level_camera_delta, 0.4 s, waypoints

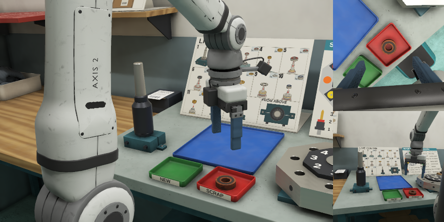R 112 316 733, 0 100 0, 28 0 -96, 90. Base. Camera 446, -2 32 95, 100 6 0

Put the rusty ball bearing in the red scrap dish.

done
